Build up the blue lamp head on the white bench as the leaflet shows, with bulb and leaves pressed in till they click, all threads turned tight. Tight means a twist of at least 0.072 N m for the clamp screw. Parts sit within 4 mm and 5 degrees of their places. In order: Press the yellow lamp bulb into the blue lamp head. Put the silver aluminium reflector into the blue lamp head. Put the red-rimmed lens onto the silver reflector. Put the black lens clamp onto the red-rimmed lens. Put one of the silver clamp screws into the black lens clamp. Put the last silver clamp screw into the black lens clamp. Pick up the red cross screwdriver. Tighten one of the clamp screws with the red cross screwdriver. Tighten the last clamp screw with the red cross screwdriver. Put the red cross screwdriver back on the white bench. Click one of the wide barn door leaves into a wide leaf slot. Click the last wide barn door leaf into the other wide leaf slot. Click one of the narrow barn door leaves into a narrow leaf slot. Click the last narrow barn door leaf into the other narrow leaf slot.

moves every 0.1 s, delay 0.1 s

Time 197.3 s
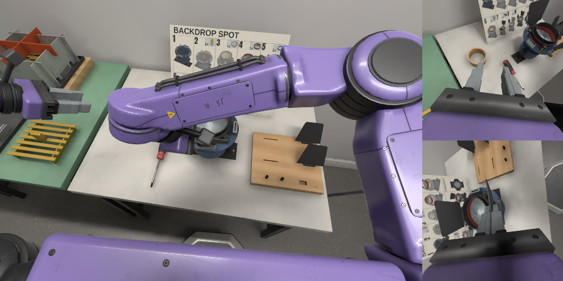C559 R497609317547582531487542410005e553547303 L414604343557565551567500426041e368568233 E504559

hold
hold
R500503500
R500506500
R500509500
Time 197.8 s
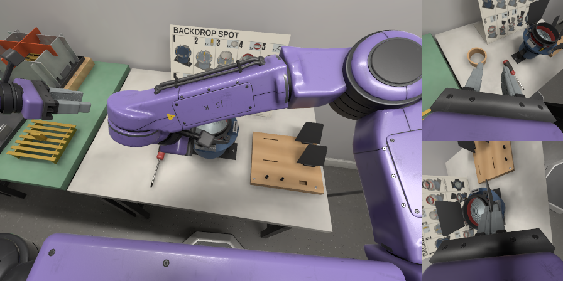C559 R497609317547582532487542410005e553547303 L414604343557565551567500426041e368568233 E504559

R500510500
R500510500
R501511501
R501511501
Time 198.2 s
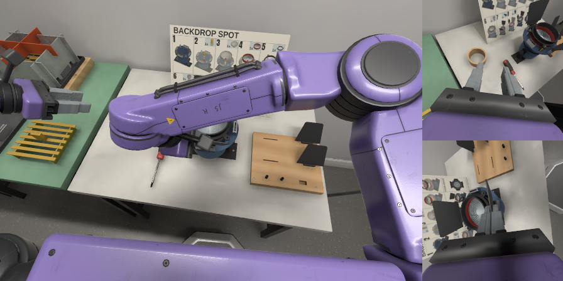C559 R496612317548582532487543411005e552549304 L414604344557564551567500426041e368568233 E504559

R501509502
R501504502
R501499502
R501498502
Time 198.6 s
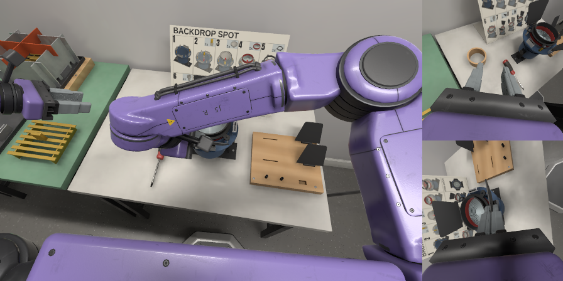C559 R496612317547582533487543411005e552549304 L414604344557564551567500426041e368568233 E504559

hold
R501498501
hold
hold
R500500500
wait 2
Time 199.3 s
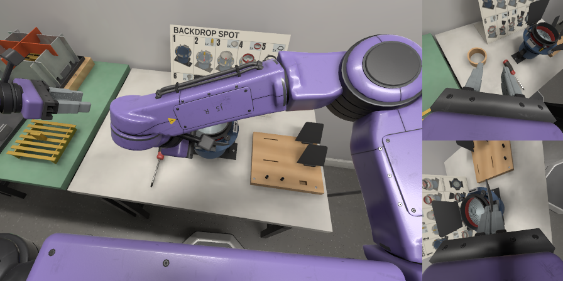C559 R497612317547582532488542410005e553549304 L414604343557565551567500426041e368568233 E504559

hold
R500500500500500500517
hold
hold
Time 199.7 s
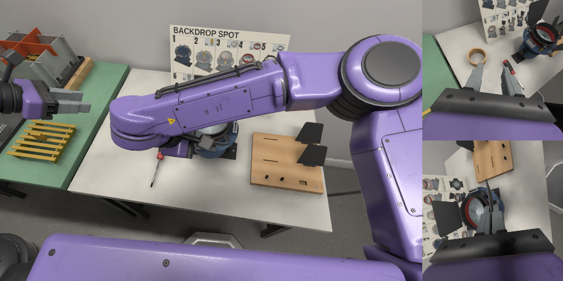C559 R496612317547582532488542410021e552549304 L414604343557565551567500426041e368568233 E504559

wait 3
R495489496
R491476494499500500500
R497462496495500501500
R510456502491500502500
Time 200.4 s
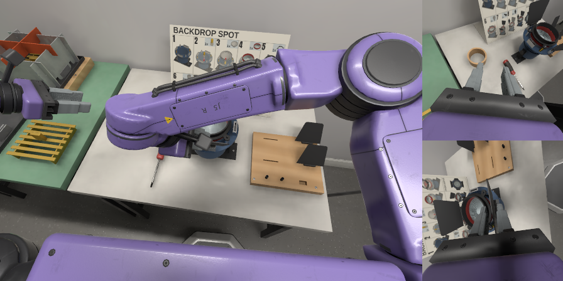C559 R495609316547582532488542410022e551547303 L414604343557565551567500426041e368568232 E504559

R530462513487500502500
R547473523485500502500
R558488529484500502500
R561499531484500502503
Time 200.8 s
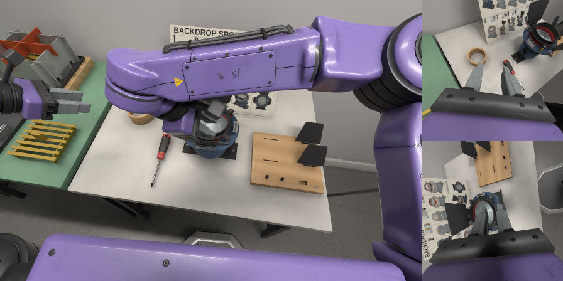C559 R502596319546586522487531406022e560540301 L414604343557564551567500426041e368568233 E504559

R562508531485500502500
R561513530485500502500
R561518530485499501500
R560521529485499501500
